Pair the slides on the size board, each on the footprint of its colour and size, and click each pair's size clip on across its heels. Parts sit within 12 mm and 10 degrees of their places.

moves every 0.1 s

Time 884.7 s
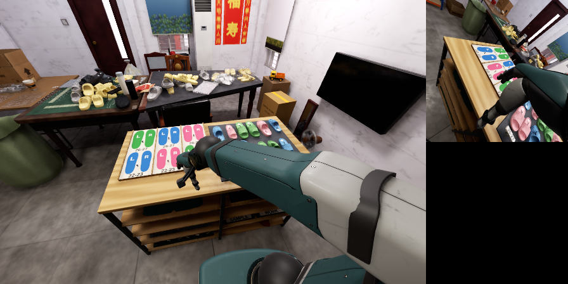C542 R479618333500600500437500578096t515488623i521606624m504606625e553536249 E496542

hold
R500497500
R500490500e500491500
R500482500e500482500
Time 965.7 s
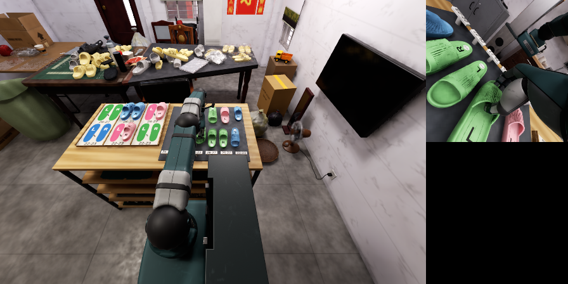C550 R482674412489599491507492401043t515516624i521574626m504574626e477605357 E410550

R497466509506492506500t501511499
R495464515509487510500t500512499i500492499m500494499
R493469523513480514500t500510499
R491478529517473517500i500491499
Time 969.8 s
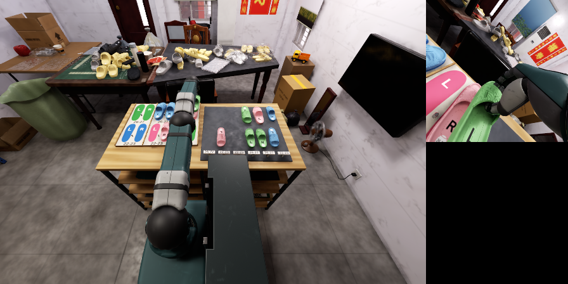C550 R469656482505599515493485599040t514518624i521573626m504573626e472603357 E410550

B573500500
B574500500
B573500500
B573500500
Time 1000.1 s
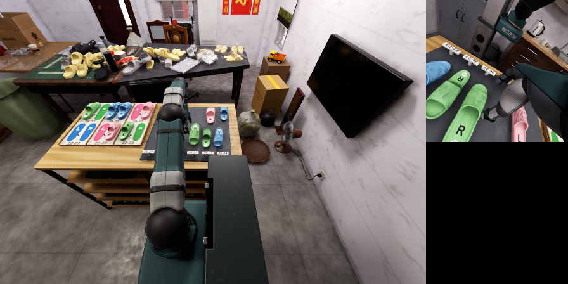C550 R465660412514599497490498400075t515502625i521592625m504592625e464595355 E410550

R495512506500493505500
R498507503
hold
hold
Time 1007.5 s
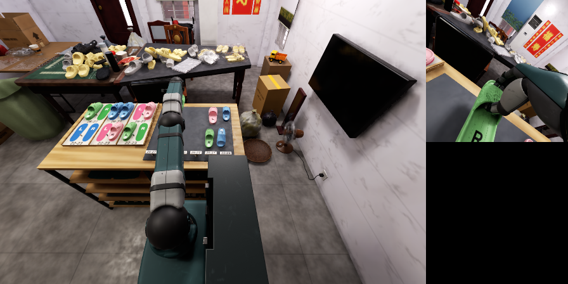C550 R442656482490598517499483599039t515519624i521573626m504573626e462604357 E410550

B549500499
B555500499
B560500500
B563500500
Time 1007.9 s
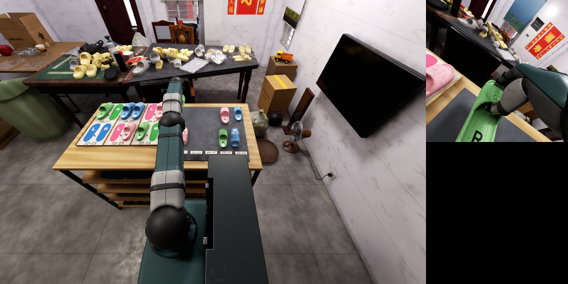C550 R442656482490598517499483599039t515519624i521573626m504573626e462604357 E410550

B567500500
B569500499
B571500499
B572500499
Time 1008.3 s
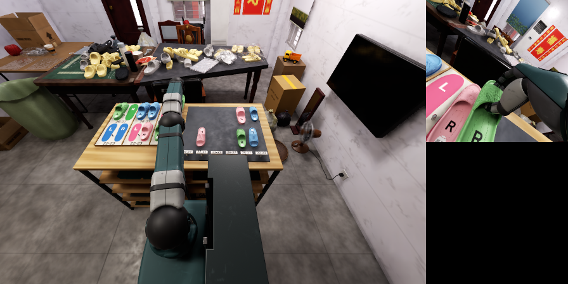C550 R442656482490598517499483599039t515519624i521573626m504573626e462604357 E410550

B574500500
B574500500
B572500500
B570500499
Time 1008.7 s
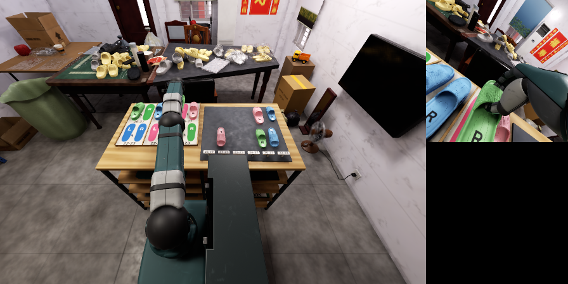C550 R442656482490598517499483599039t515519624i521573626m504573626e462604357 E410550

B568500499
B565500499
B562500500
B557500500
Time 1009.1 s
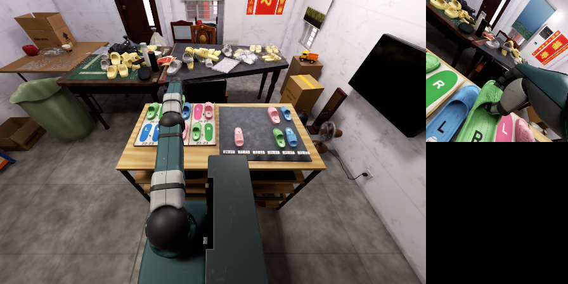C550 R442656482490598517499483599039t515519624i521573626m504573626e462604357 E410550

B553500500
B547500499
B541500499
B534500500
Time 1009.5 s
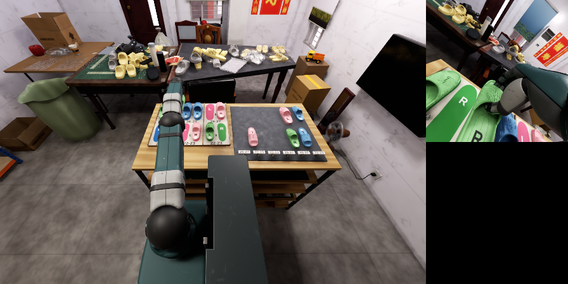C550 R443656482490598517499483599039t515519624i521573626m504573626e462604357 E410550

Rt501509499m500494498 B528500500
B521500500
B514500500
B507500500
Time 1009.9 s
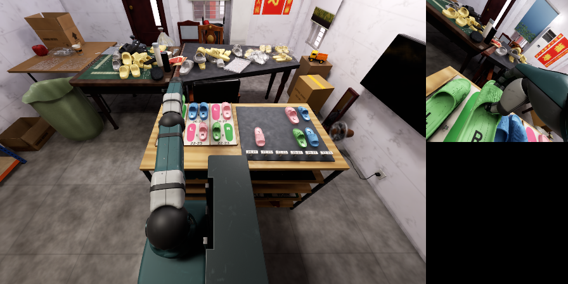C550 R443656482490598517499483599039t515519624i521573626m504572625e462604357 E410550

hold
hold
hold
hold
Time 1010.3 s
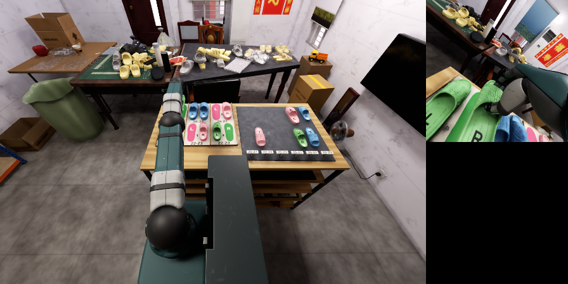C550 R442656482490598517499483599039t515519624i521573626m504572625e462604357 E410550

R500503501501500501500
R500507503502501501500
R500512504503501502500
R500517504503501502500
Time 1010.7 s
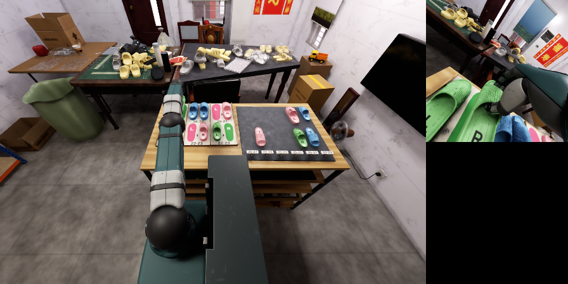C550 R442659483489597520500480598039t515519624i521573626m504572625e462605357 E410550

R500521503502501501500
R500523501
R500523500
R500519500
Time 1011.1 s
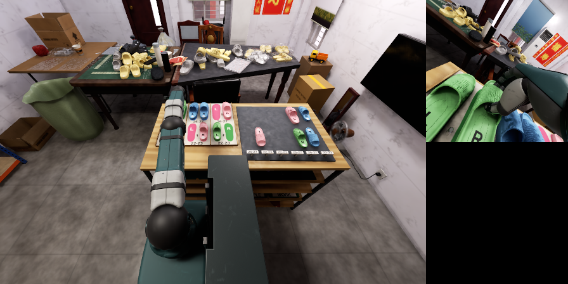C550 R442668484488597521501479598039t515519624i521573626m504572625e462610357 E410550

R500515500
R500510500
R500505500
hold
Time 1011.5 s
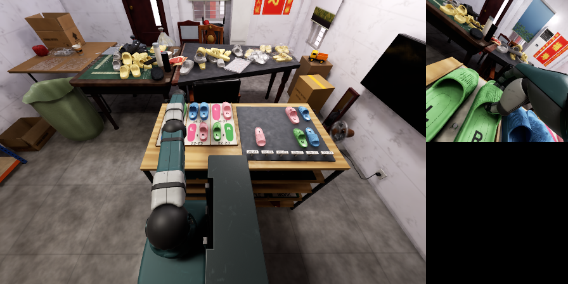C550 R442673484488597521501479598039t515519624i521573626m504572625e462614358 E410550

hold
hold
hold
R501501500
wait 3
Rt500504500i500495499m500497499
R500500500t500499500i500499500m500499500
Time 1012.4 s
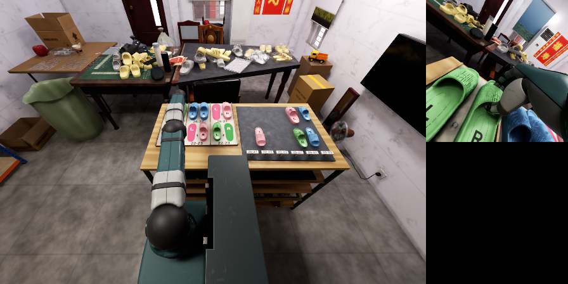C550 R442673484488597521501479598039t515519624i521573626m504573625e462615358 E410550

R500499500t500498500i500502500m500502500
Rt500496500i500504500m500504500
Rt500490500i500512499m500512499
R500497501t500480500i500520499m500521499
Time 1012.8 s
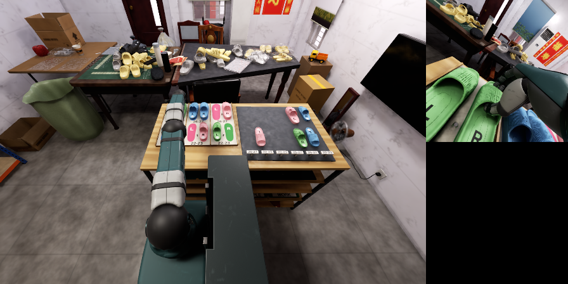C550 R442673484488597521501479598049t515514624i521579626m504578626e462614358 E410550

R500492500t500486500i500515499m500515499
R501486499t500493500i500507500m500508500
R503476496m501501500
R506468491
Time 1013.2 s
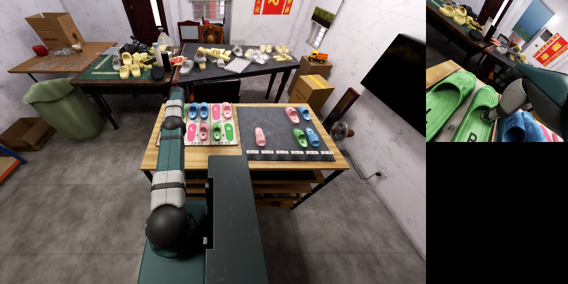C550 R443667483488597521501479598077t515501624i521593625m504593625e462607357 E410550

R514466480498501499500m500499500
R522471468497501498500
R528481455496501497500
R532491445495501497500
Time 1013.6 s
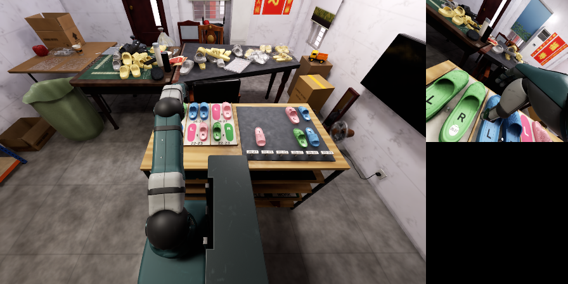C550 R451656470491598519502481598076t515501624i521593625m504592625e465580349 E410550

R534498440494502497500
R533500439494502497500
R531501437494501496500
R529502437493501496500
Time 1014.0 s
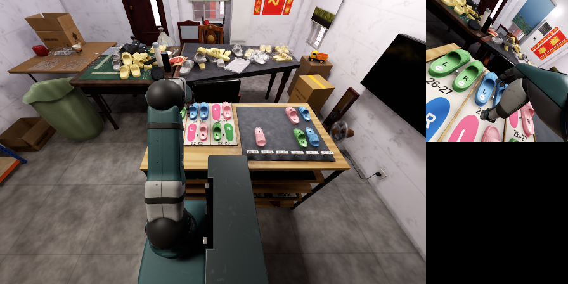C550 R465655444496599513504488599076t515501624i521593625m504592625e471558335 E410550

R527509440493501497500
R522516446494501497500
R517522457495501498500
R511522470
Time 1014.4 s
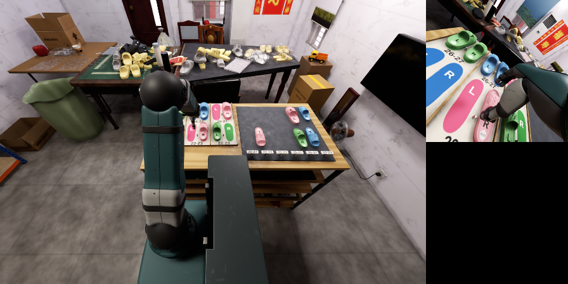C550 R474661421500600505505495600076t515501624i521593625m504592625e474549325 E410550

R507516484498500499500
R503508494
R501503499499500500500
hold
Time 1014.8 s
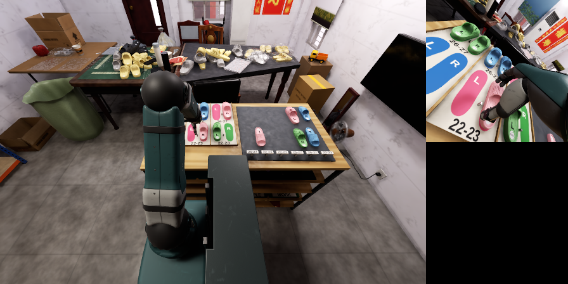C550 R476665417501600504505496600076t515501624i521593625m504592625e475550325 E410550

hold
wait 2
R500499500
hold
hold
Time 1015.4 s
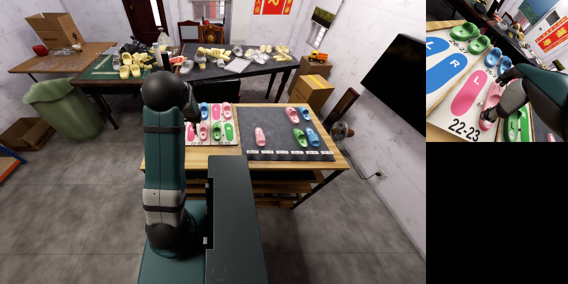C550 R476665417500600503505497600076t515501624i521593625m504592625e475550325 E410550

hold
B499500500
B494500500
B487500500
B480500500
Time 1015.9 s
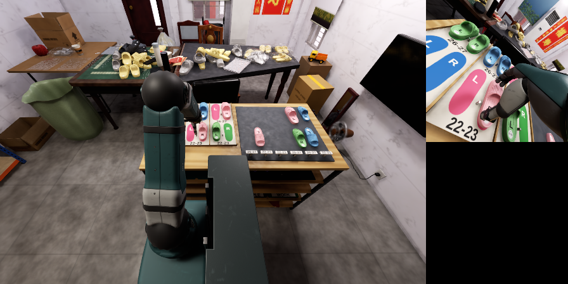C550 R476665417501600503505497600076t515501624i521593625m504592625e475550325 E410550

B473500500
B467500500
B460500500
B455500500
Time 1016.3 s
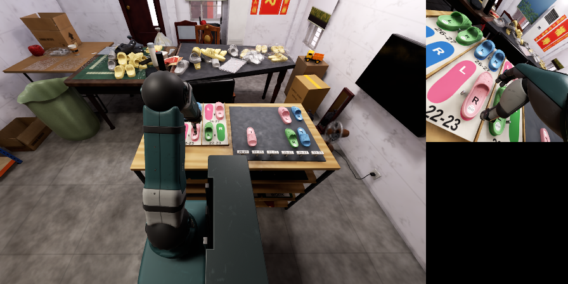C550 R476665417501600503505497600076t515501624i521593625m504592625e475550325 E410550

B450500501
B445500501
B440500501
B436500500
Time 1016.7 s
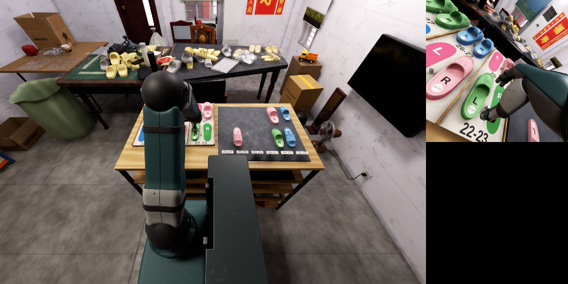C550 R476665417501600503505497600076t515501624i521593625m504592625e475550325 E410550

B433500500
B431500500
B428500501
B427500501
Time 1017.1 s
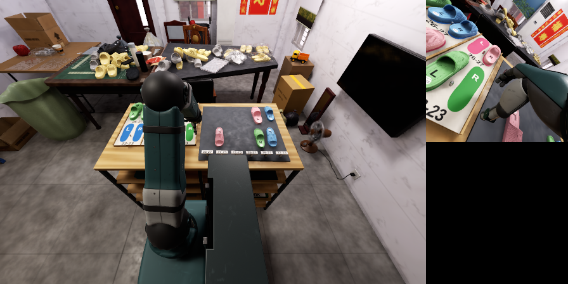C550 R476665417501600503505497600076t515501624i521593625m504592625e475550325 E410550

B426500501
B427500500
B427500500
B428500500
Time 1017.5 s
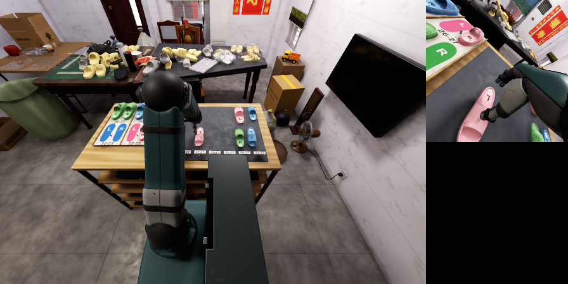C550 R476665417500600503505497600076t515501624i521593625m504592625e474550325 E410550

B430500501
B433500501
B436500500
B439500500
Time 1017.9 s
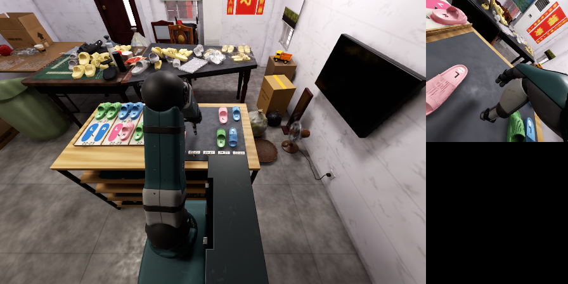C550 R476665417500600503505497600076t515501624i521593625m504592625e475550325 E410550

B444500500
B448500501
B454500501
B460500500
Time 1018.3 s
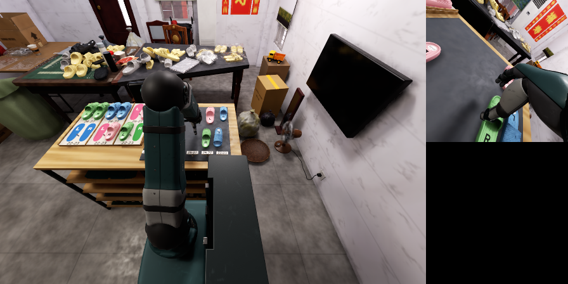C550 R476665417500600503505497600076t515501624i521593625m504592625e474550325 E410550

B466500500
B471500500
B478500500
B485500500
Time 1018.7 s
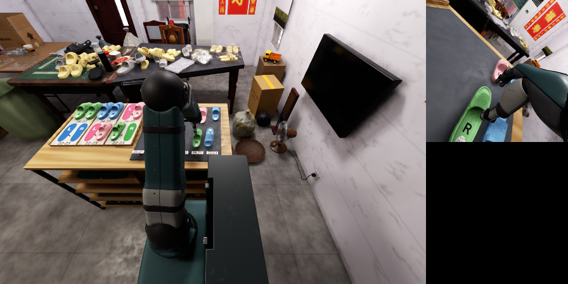C550 R476665417500600503505497600076t515501624i521593625m504592625e474550325 E410550

B493500500
hold
hold
R498500500t500505500i500495500m500496500
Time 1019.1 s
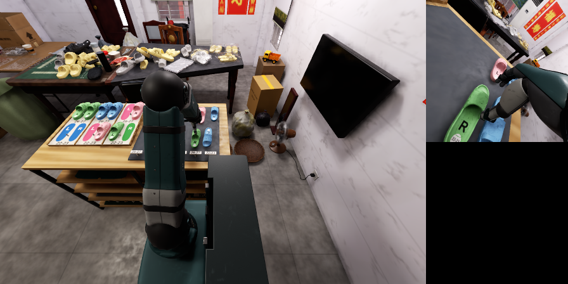C550 R476665417500600503505497600076t515501624i521593625m504592625e475550325 E410550

R497502500i500497500m500498500
R495507500t500504500i501496500m500496500
R494513500500499500500t500504500i500498500
R495517500t500501500i500499500m501500500
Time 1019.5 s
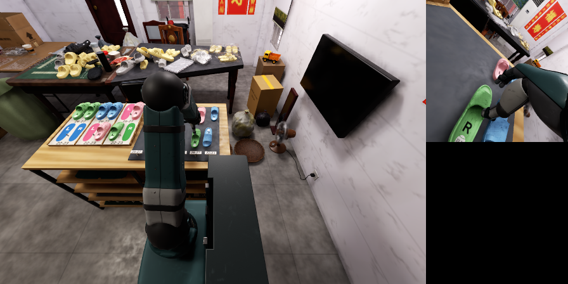C550 R474668417500600503505497600067t515506624i521588625m504588625e474551327 E410550

R497520500m500499500
R499520500t500499500
R500517500m500499500
R500511500
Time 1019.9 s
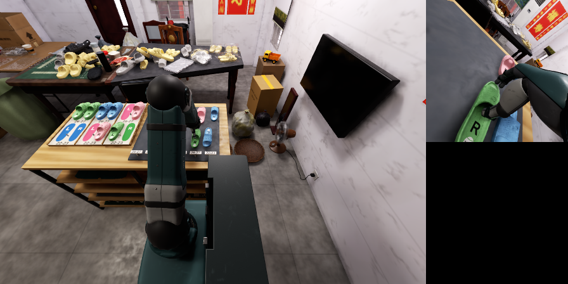C550 R473676417500600503504497600067t515506624i521588625m504588625e474555331 E410550

R500506500
hold
hold
hold
R500500499t500512500i500488500m500488500
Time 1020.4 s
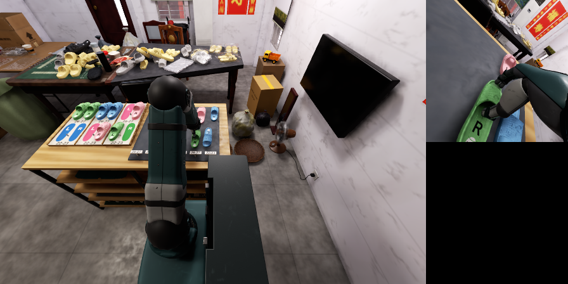C550 R474678417500600503504497600067t515506624i521588625m504588625e474556333 E410550

R500501499
R500501500t500512500i500488500m500488500
Rt500510500i500488500m500488500
Rt500509500i500489500m500490500
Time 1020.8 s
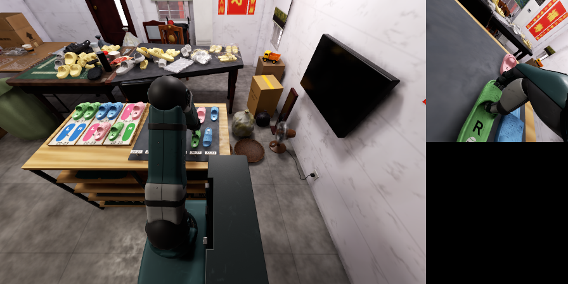C550 R474678417500600503504497600039t515519624i521574626m504573625e474556333 E410550

Rt500505500i500494500m500495500
R500498500t500501499i500499499m500501499
R500494500t500506499i500496499m500500499
R499484501t501511498i500493498m500497499
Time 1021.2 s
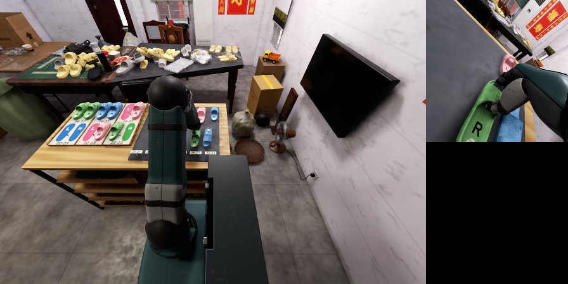C550 R474677417500600504504496600036t515520624i521571626m504572625e474556332 E410550

R497474503t501510498m500496499
R488468510501499501500t501511498i500491498m500494499
R477467518501497501500
R468473524501496502500i500491498
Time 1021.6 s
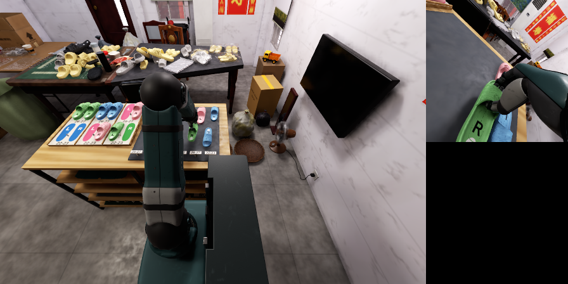C550 R468665421499600505502496600032t516523624i521570625m504570625e472551327 E410550

R464482526501496502500
R469492521501497502500
R477498515501498501500
R488500507501499501500
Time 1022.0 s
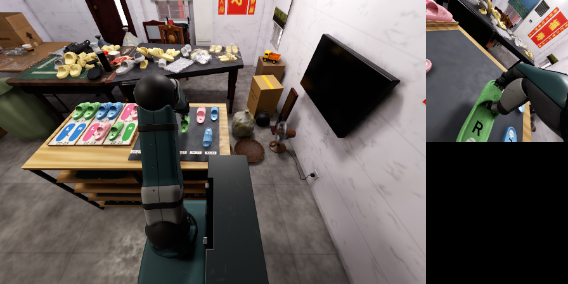C550 R456660430496600505497495600032t516523624i521570625m504570625e468554330 E410550

R495500502
R499499500
hold
hold
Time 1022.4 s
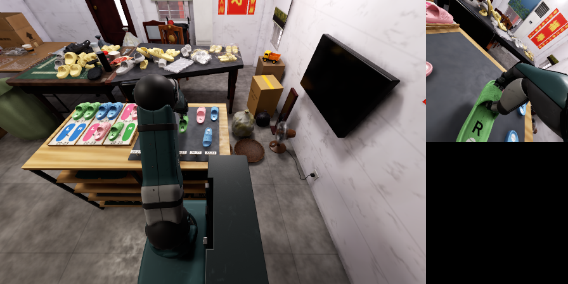C550 R455660431496600506497494600032t516523624i521570625m504570625e467554330 E410550

B505500500
B514500500
B525500500
B535500501
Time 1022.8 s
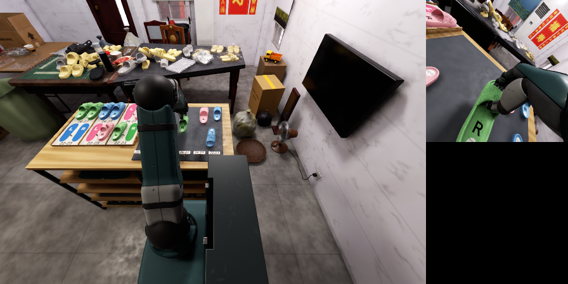C550 R455660431496600506497494600032t516523624i521570625m504570625e469554330 E410550

B544500501
B552500501
B558500500
B563500500
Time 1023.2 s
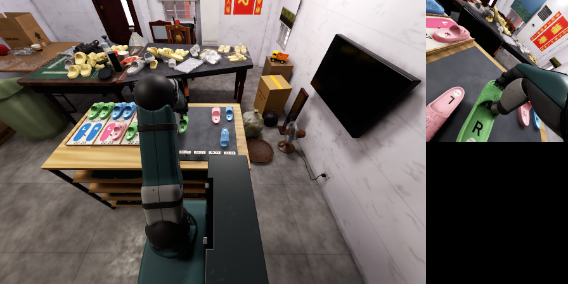C550 R455660431496600506497494600032t516523624i521570625m504570625e470554330 E410550

B567500500
B569500501
B569500501
B567500501
